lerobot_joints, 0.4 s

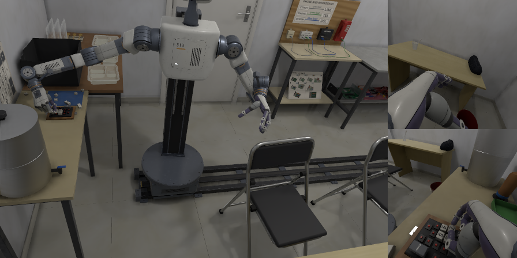R joints -35 53 53 50 105 -94 -68, 178 -667 37, -7 47 -88, 98 19 3, 4, tips 17 33 107, 18 59 108, 7 45 63, -10 43 56, -22 42 51. L joints -3 37 13 139 36 -67 77, 494 263 275, 52 -65 -56, -81 -58 -7, 96, tips 15 12 123, 21 -106 124, 4 -106 125, -13 -107 122, -28 -104 102. Torso joints 681. Base. Camera 1414 -153 955, -77 15 -62, 8 99 13
{"right_j1.pos": -35.2, "right_j2.pos": 52.7, "right_j3.pos": 52.9, "right_j4.pos": 50.3, "right_j5.pos": 104.5, "right_j6.pos": -94.4, "right_j7.pos": -67.8, "right_grip.pos": 5, "right_thumb_x.pos": 16.8, "right_thumb_y.pos": 32.8, "right_thumb_z.pos": 106.7, "right_index_x.pos": 18.1, "right_index_y.pos": 59.1, "right_index_z.pos": 108.4, "right_middle_x.pos": 6.6, "right_middle_y.pos": 45.3, "right_middle_z.pos": 62.6, "right_ring_x.pos": -10.4, "right_ring_y.pos": 43.1, "right_ring_z.pos": 56.0, "right_little_x.pos": -22.2, "right_little_y.pos": 42.2, "right_little_z.pos": 50.7, "left_j1.pos": -2.6, "left_j2.pos": 36.6, "left_j3.pos": 13.0, "left_j4.pos": 139.2, "left_j5.pos": 36.3, "left_j6.pos": -67.3, "left_j7.pos": 77.2, "left_grip.pos": 100, "left_thumb_x.pos": 15.0, "left_thumb_y.pos": 12.0, "left_thumb_z.pos": 123.1, "left_index_x.pos": 21.1, "left_index_y.pos": -105.6, "left_index_z.pos": 124.2, "left_middle_x.pos": 4.0, "left_middle_y.pos": -106.2, "left_middle_z.pos": 125.3, "left_ring_x.pos": -12.6, "left_ring_y.pos": -106.9, "left_ring_z.pos": 121.5, "left_little_x.pos": -28.2, "left_little_y.pos": -104.4, "left_little_z.pos": 102.2, "t1.pos": 680.9, "forward.pos": 0.0, "left.pos": 0.0, "turn_left.pos": 0.0}

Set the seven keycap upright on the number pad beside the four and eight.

{"right_j1.pos": -35.2, "right_j2.pos": 49.8, "right_j3.pos": 55.1, "right_j4.pos": 51.4, "right_j5.pos": 105.1, "right_j6.pos": -91.8, "right_j7.pos": -65.9, "right_grip.pos": 0, "right_thumb_x.pos": 17.2, "right_thumb_y.pos": 39.6, "right_thumb_z.pos": 102.7, "right_index_x.pos": 19.2, "right_index_y.pos": 53.1, "right_index_z.pos": 105.1, "right_middle_x.pos": 6.7, "right_middle_y.pos": 44.5, "right_middle_z.pos": 63.1, "right_ring_x.pos": -10.7, "right_ring_y.pos": 42.6, "right_ring_z.pos": 55.8, "right_little_x.pos": -21.8, "right_little_y.pos": 42.2, "right_little_z.pos": 50.6, "left_j1.pos": -2.5, "left_j2.pos": 36.6, "left_j3.pos": 12.9, "left_j4.pos": 139.1, "left_j5.pos": 36.3, "left_j6.pos": -67.3, "left_j7.pos": 77.2, "left_grip.pos": 100, "left_thumb_x.pos": 15.0, "left_thumb_y.pos": 12.0, "left_thumb_z.pos": 123.1, "left_index_x.pos": 21.1, "left_index_y.pos": -105.6, "left_index_z.pos": 124.2, "left_middle_x.pos": 4.0, "left_middle_y.pos": -106.2, "left_middle_z.pos": 125.3, "left_ring_x.pos": -12.6, "left_ring_y.pos": -106.9, "left_ring_z.pos": 121.5, "left_little_x.pos": -28.2, "left_little_y.pos": -104.4, "left_little_z.pos": 102.2, "t1.pos": 680.9, "forward.pos": -0.1, "left.pos": 0.0, "turn_left.pos": 0.0}
